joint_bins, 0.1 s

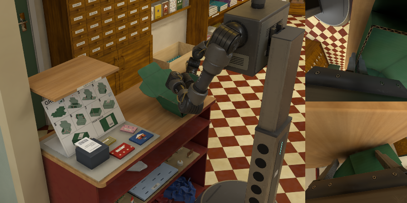R joints 58 22 -108 51 -31 46 22, 492 -118 36, -24 78 -58, -96 -28 2, 110. L joints 18 8 -37 91 -81 -53 31, 366 2 45, 0 -43 -90, 100 -1 0, 6. Torso joints 906. Base. Camera -654 1751 1213, 52 -69 -50, -80 -60 0

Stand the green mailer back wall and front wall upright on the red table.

124 134 136 135 130 133 129 255 128 128 128 128 128 128 128 0 128 128 128 128
